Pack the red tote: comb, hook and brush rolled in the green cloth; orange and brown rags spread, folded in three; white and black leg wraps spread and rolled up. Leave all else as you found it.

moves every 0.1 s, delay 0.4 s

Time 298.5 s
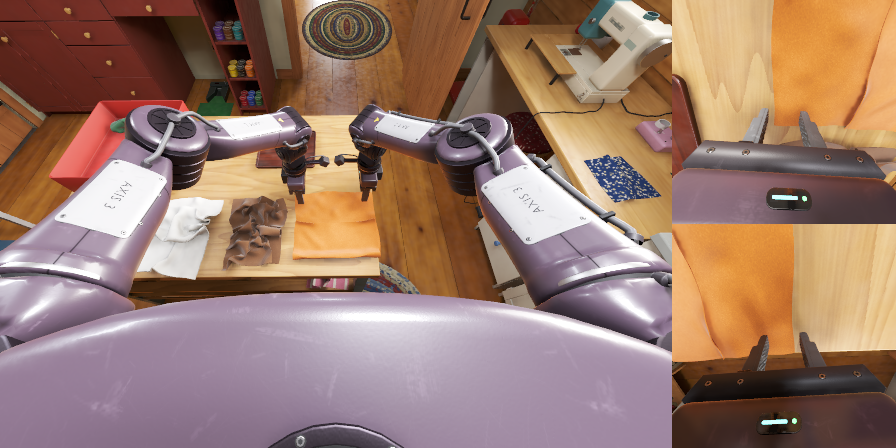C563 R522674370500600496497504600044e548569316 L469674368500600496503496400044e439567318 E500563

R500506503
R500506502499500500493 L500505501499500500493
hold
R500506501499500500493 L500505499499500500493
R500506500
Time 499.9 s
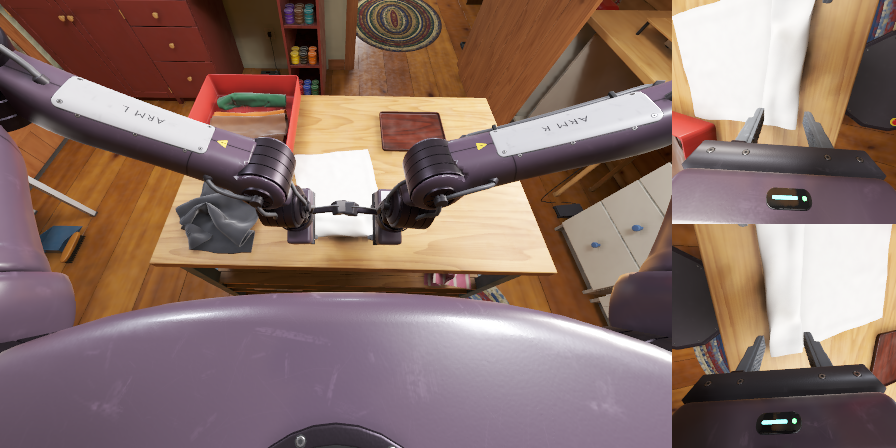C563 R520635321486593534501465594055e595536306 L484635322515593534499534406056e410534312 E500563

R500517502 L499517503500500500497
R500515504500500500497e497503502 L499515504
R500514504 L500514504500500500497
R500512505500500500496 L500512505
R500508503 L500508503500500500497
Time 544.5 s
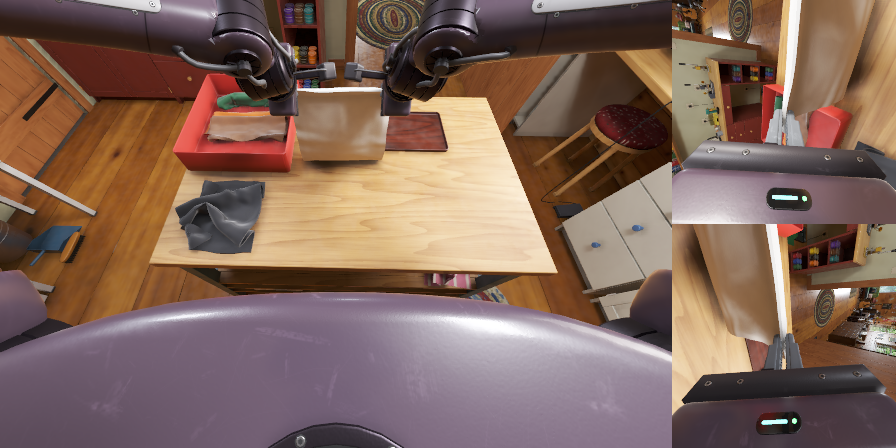C563 R525589378498565576501424565005e589515300 L474589378504565576500576435004e410512303 E500563

R500527475497500501500 L500527475496500500500e498503501
R500527475496500500500 L500527475497500499500e500503502
R500527475496499500500 L500528475496501499500e502504503
R500527475496499500500 L500527475496501500500
R500527476496500500500 L499527475496500500500
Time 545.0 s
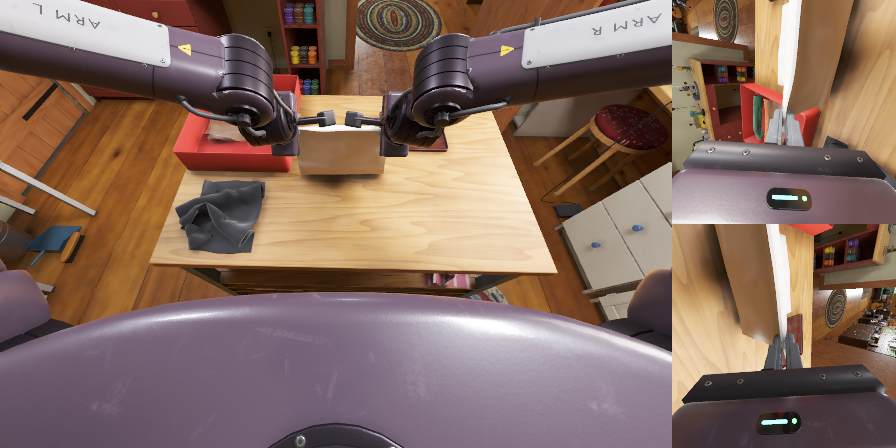C563 R525603363496570572501428570005e590518302 L474603364504570571500571430004e410515304 E500563

R500527476496500500500 L500527475496500500500
R500527475496499500500e501514505 L500527475496501500500e501513507
R500527475496499501500e504520505 L499527475496501499500e498520507
R500527475496500501500 L499527476496500499500e502519508
R500527475496500500500e497518507 L500527476496500500500
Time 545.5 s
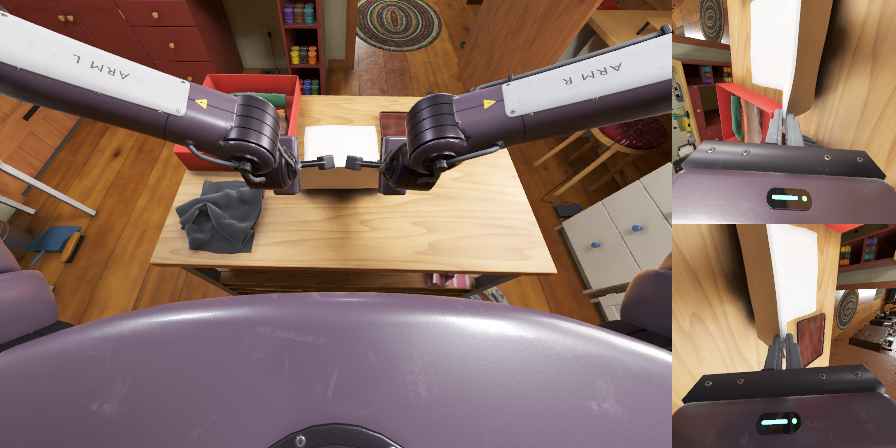C563 R525617349496574567501433574005e589524305 L474618349505574567500567426004e412520308 E500563

R501527475497500500500e501526506 L499527475497500500500e506521508
R501527476496500500500e500525505 L499527475496501500500e501528507
R501526477496499500500e495519507 L500526476496501499500
R501522481e492514506 L499522481
R501517485e491512506 L498516486499500500500
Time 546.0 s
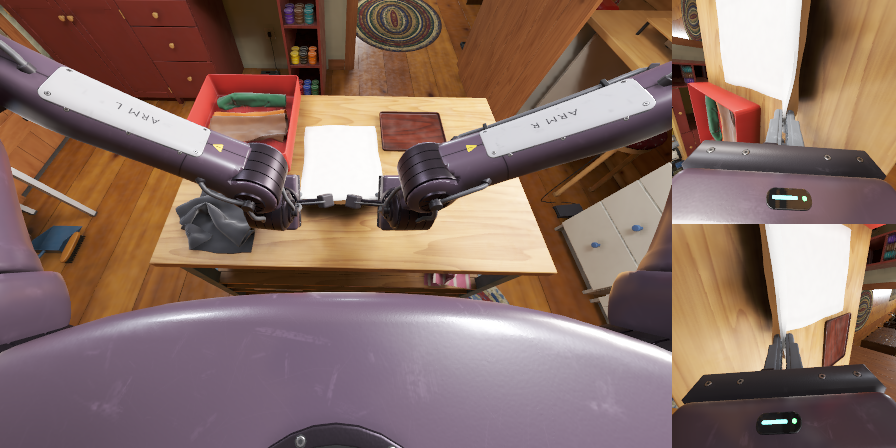C563 R525631334494578562501438579005e591536308 L474631335506578562499562422004e412532313 E500563

R502514487e491512507 L498514488
R502513488e491512505 L498514488
R502514489499501500500e490515505 L498514488
R502514490e490516505 L498513490
R503510495 L498509495
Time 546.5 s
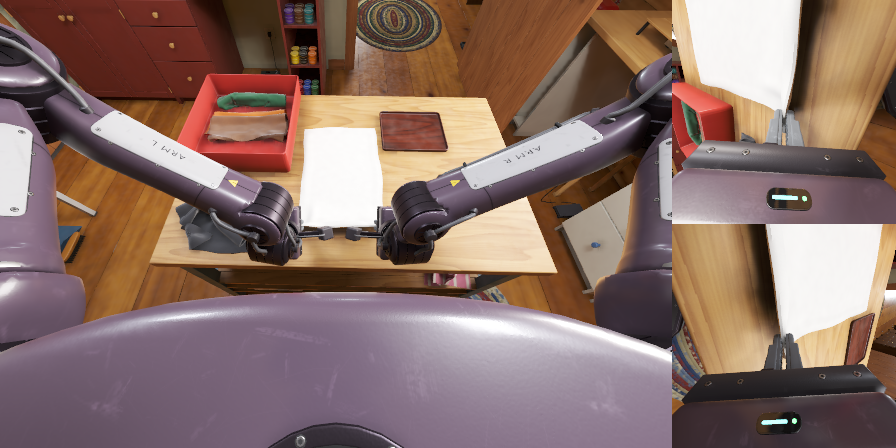C563 R525642322494580559500441581005e587545311 L474642323508580559499559419004e415542315 E500563

R503505500
hold
L497503503
hold
hold
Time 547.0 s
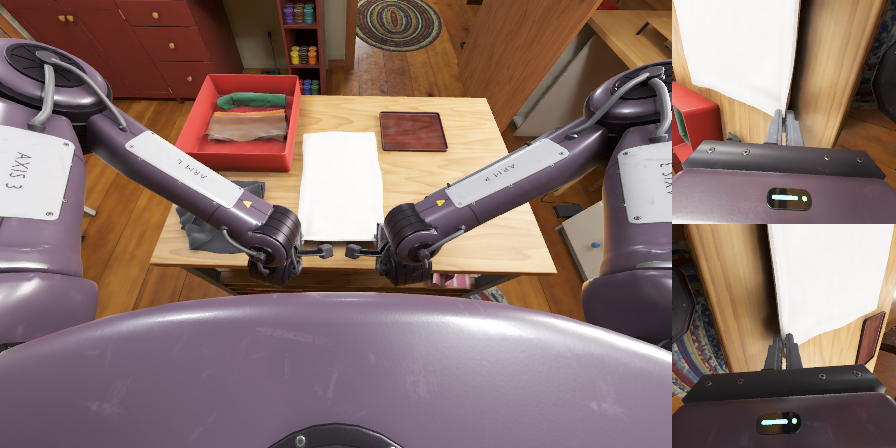C563 R525647317494581559501441581005e584549313 L474647317508581559499559419004e419546317 E500563

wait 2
R502503502500500500510 L498503502500499500510
hold
L497503503499500501500
hold
L498503503
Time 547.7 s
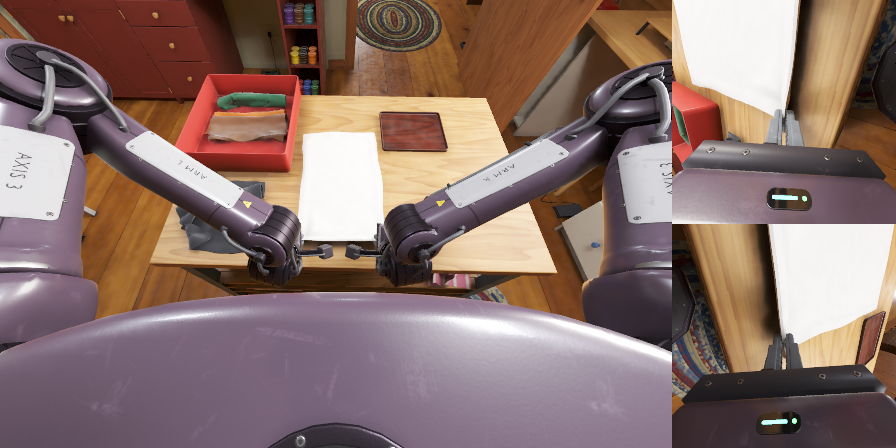C563 R525647317494581559501441581005e584549313 L474647317507580559499559419004e419547317 E500563

hold
hold
hold
hold
hold
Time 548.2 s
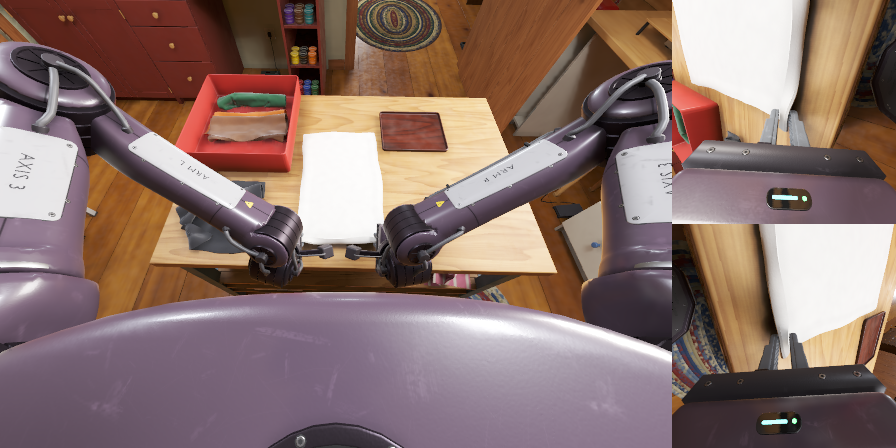C563 R525647316494581559501441581015e584549313 L474647317507581558499559419014e419547317 E500563

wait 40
R503503502500500500515 L498503503500500500515
L498502502
hold
hold
hold
hold
hold
hold
R502503503499500500514 L497503503500500500514
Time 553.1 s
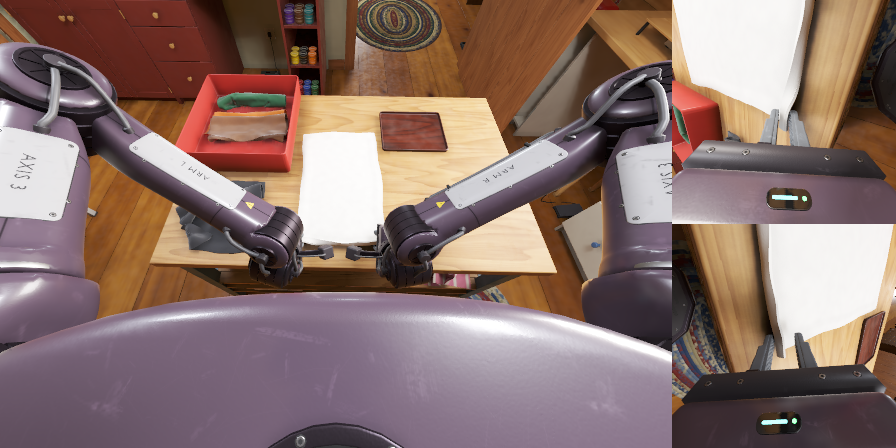C563 R525647316494580559501441581030e584549313 L474647317507581559499559419014e419547317 E500563

hold
R502503502500500500500 L498503503
hold
hold
R503503503
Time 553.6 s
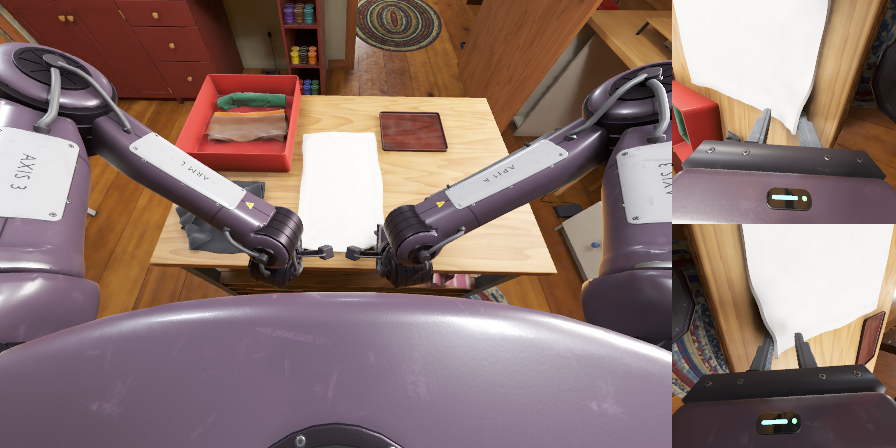C563 R525647316494581559501441581030e585549313 L474647317507581559499559419043e419547317 E500563

hold
hold
hold
hold
R502500500 L498500500
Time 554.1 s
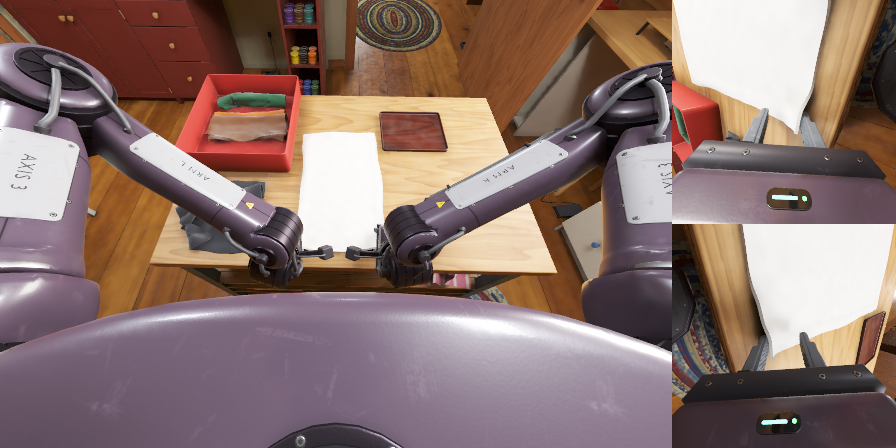C563 R525647316494581559501441581044e585549313 L474647317507581559499559419043e419547317 E500563

R502494495 L498494495
R503490492500500500503e485508506 L498490491500500500503e519500505
R503489492e473500511 L498489491e529492507
R501492496496501500500e486492505 L499491496496499500500e515486503
R497497502489500501500 L503496501489500499500
R493499505485499502494 L507499504485501498495
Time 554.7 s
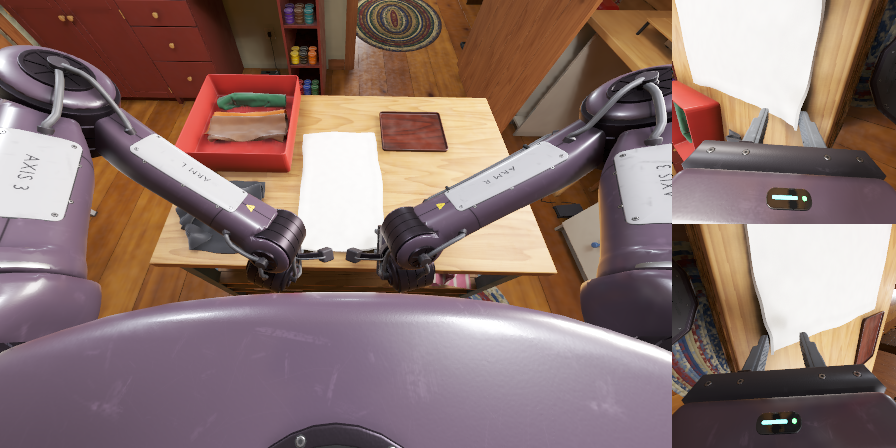C563 R525643313494581559501441581044e583550313 L474643313507581559499559419043e422547318 E500563

R490498504484498502500 L510498505484501497500
R490498504484498502493 L510498505484501497493
R490498505484499502500 L509498504483502498500
R491497505484499503496 L510497504484502498496
R491497504484499503500 L510497504484501497500
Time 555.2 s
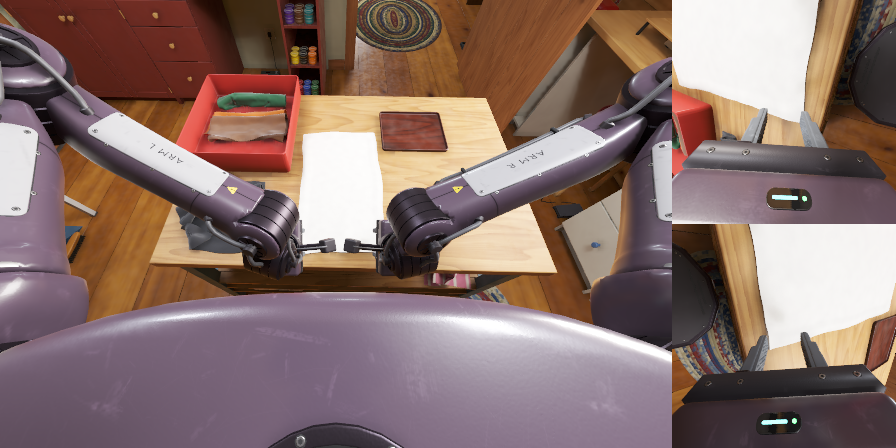C563 R521639311491590542501458591041e590544310 L477639312509590542500542409046e412540314 E500563

R493498503487499502500 L508498504487500498500
R496500502 L503500503494500499500
L500501501
hold
hold
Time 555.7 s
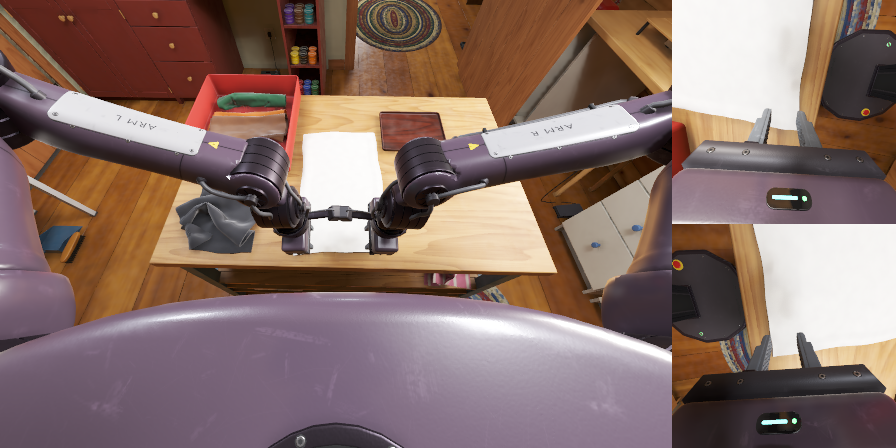C563 R517637313486598515501485599036e594543307 L482637313514598515499515401035e406539311 E500563

hold
R500511501497500500500 L500511501498500500500e501501501
R500521500495500500503 L500521499495500500503e504507503
R500525499494500500500 L500525498494500500500e503510503
R499523499495500500500 L500523499495500500500
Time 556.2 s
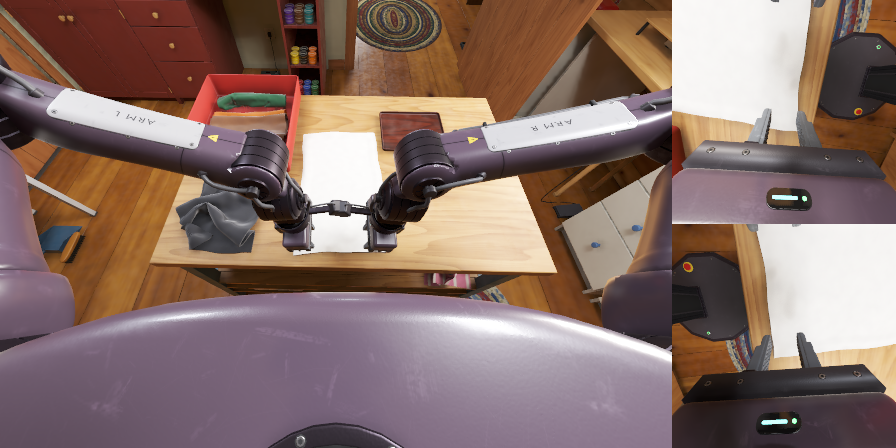C563 R517637313486598514500486599036e594543307 L482637314514598513499514401035e405539311 E500563

R499517500497500500500 L500517499
R500511501e499500500 L500511500499500500500
R500508501 L500508501
R500508501 L500508501
R500509501 L500509501
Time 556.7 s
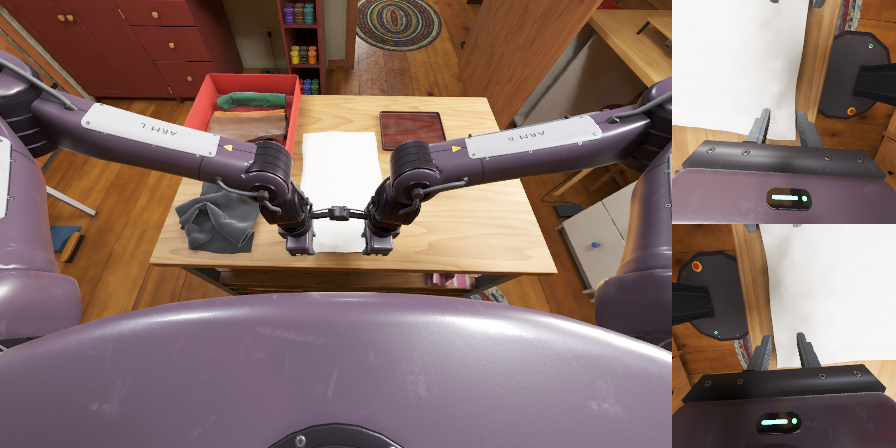C563 R516647312486599506501494600039e593549308 L482647312514599506499506400038e407544312 E500563

R500508501 L500508502
L500505501
R500502501500500500494 L500503501500500500493
L500503500
R500503500500500500493
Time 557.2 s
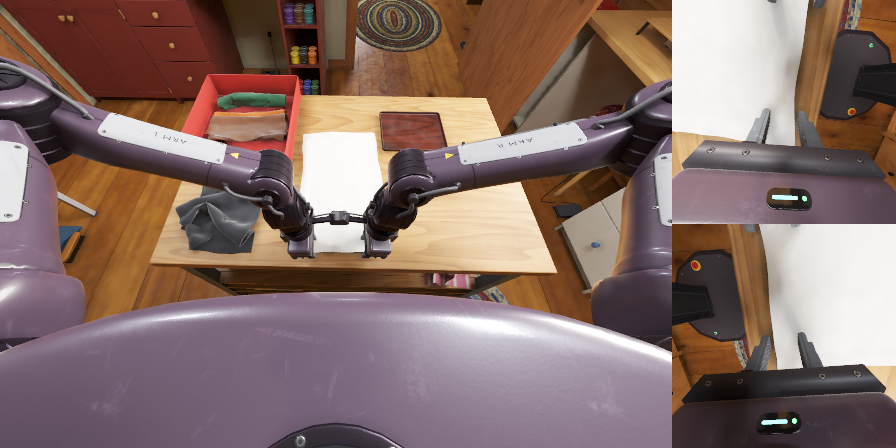C563 R516651312486599506501494600039e592550309 L482651312514599506499506400038e408547313 E500563

L500503499499500500504
R500502500 L500503499499500500493
R500502499499500500493 L500503499
L500503499499500500493
R500503499499500500493 L500503499
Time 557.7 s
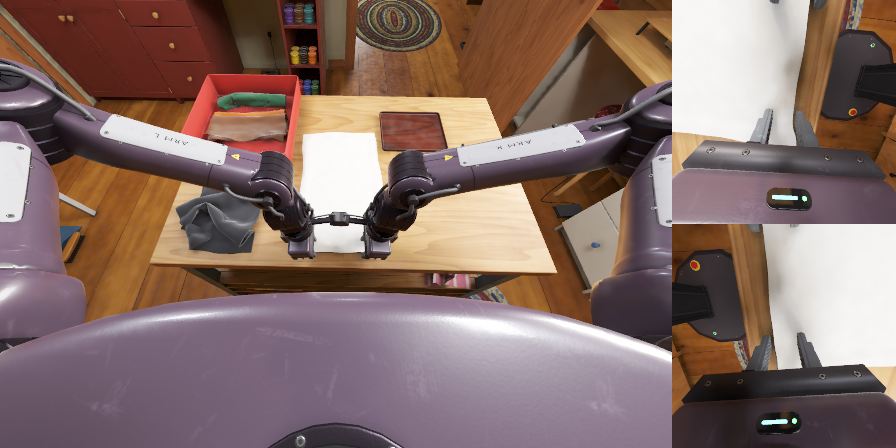C563 R516651312486599506501494600032e592550309 L482651312514599506500506400032e408547313 E500563

L499503498499500500493
R500502499500500500493
L499503499499500500493
R500503499499500500495 L500503499
L500504499500500500496
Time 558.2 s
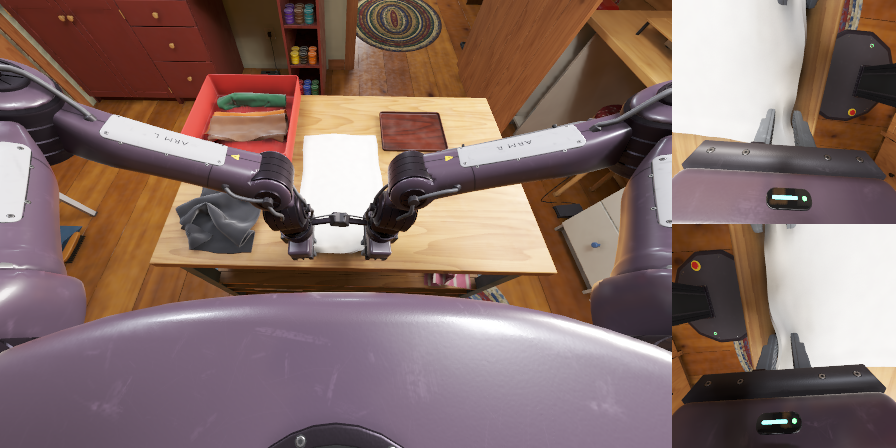C563 R516651311486599506501494600019e592550309 L482651311514599506500506400018e408547313 E500563

R500503500499500500497 L500503499
L499503498499500500497
R501504499
hold
R501504500500500500497
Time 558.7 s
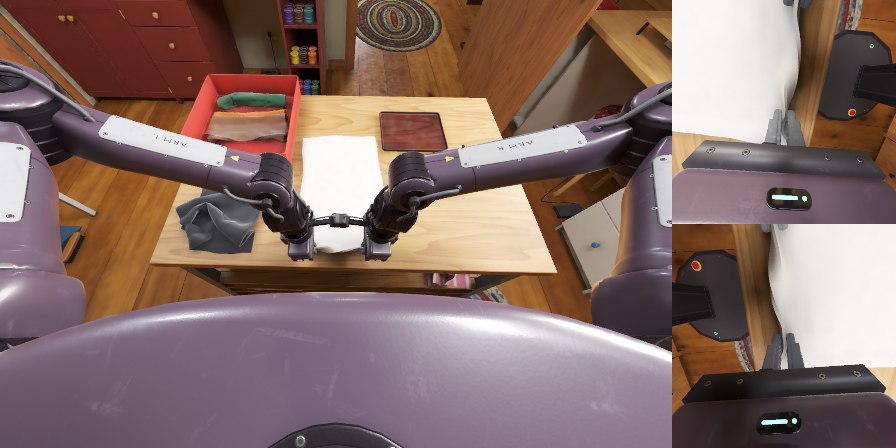C563 R516651311486599506501494600005e592550309 L482651311514599506500507400006e408547313 E500563

R500504500500500500504
R501505500499501500504 L499504500499500501504
hold
hold
R501504501499500499504
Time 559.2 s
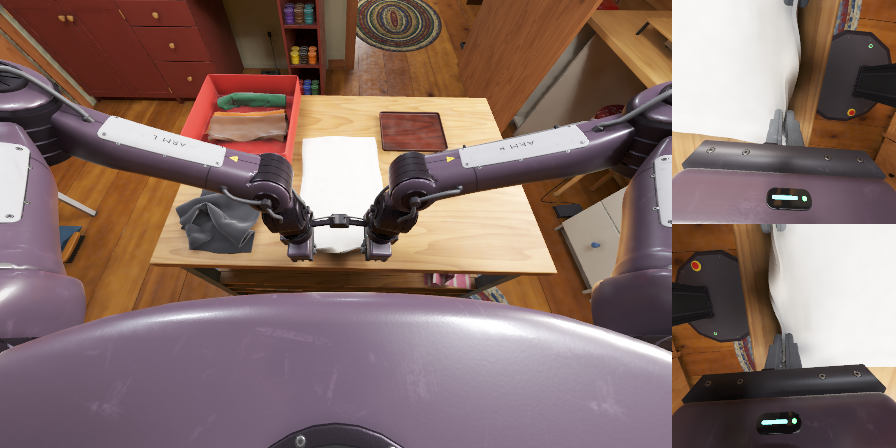C563 R516651311486599507500493600004e592550309 L482651311514599506500506400004e408547313 E500563

hold
hold
hold
hold
hold
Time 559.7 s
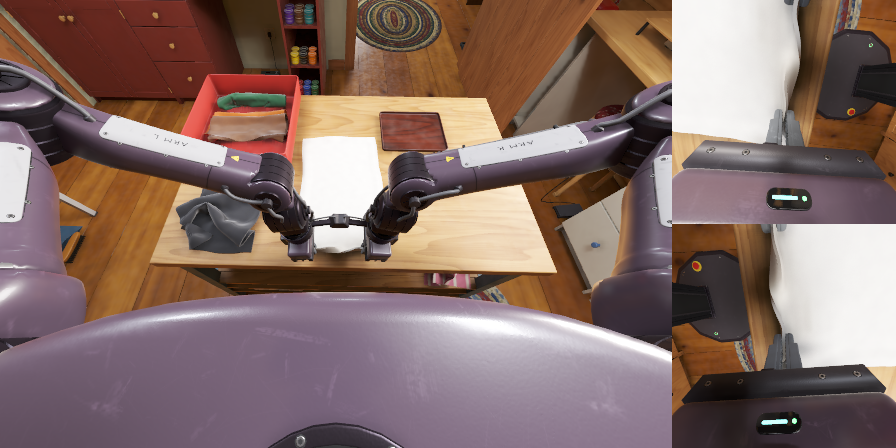C563 R516651310486599506501494600004e592550309 L482651311514599506499506400004e408547313 E500563

hold
R501501502494500500500 L499500501494500500500
R501497503488500500500 L499496503488500500500
R501495504485500500500 L500494505485500500500
R500494504485500500504 L500493505485500500500
R500493504486500500500 L500492504486500500500
R500493504486500499500 L500492504486500500500
R500495507485500499500 L500495507485500500500e509496503
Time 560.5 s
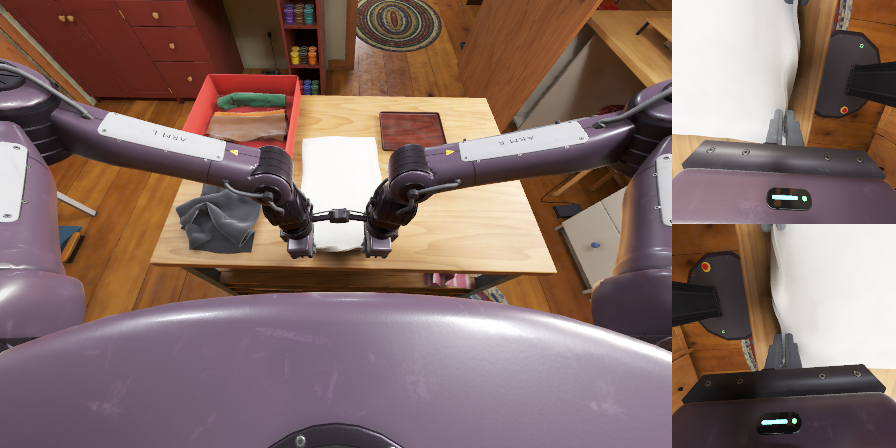C563 R517649311486599495501505600003e592549309 L482649311514599495499495400004e408546313 E500563

R500498511484500500500e487497506 L500498511484500500500
R500500513484500500500 L500500513484500500500
R500500513484500500500 L500500513484500500500
R500499512484500500500 L499499512484501501500
R500499512484500500500e474497508 L499500512484501501500
